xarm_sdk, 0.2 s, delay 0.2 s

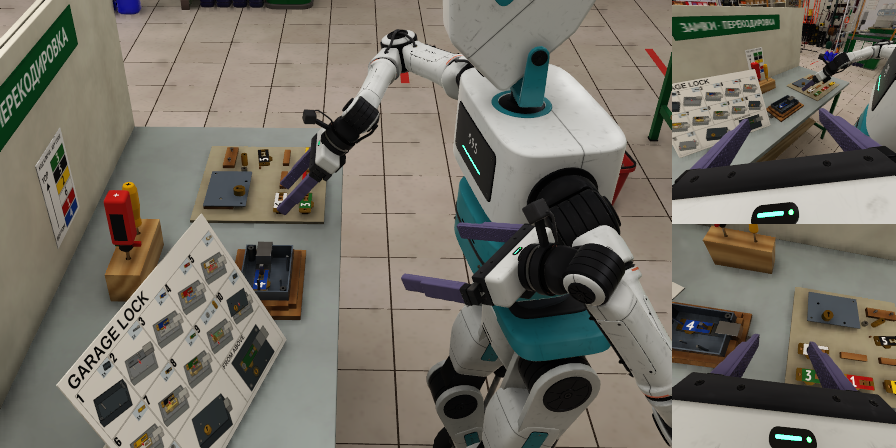R 456 -299 84, 62 -11 -78, -18 -98 0, 91. L 274 247 319, 53 -75 -41, -78 -62 13, 128. Base. Camera 573 1113 1043, -13 -80 -59, -99 16 0
right.set_servo_cartesian([456.4, -298.6, 84.5, 180.0, -38.8, -10.2])
right.set_gripper_position(602)
left.set_servo_cartesian([274.2, 247.1, 319.3, 162.7, -64.8, -35.8])
left.set_gripper_position(850)
base.move(0.0, 0.0, 0.0)

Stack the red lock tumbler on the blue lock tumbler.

right.set_servo_cartesian([421.0, -387.9, 78.3, 179.9, -38.2, -10.4])
left.set_servo_cartesian([274.2, 247.2, 319.2, 162.8, -64.7, -35.8])
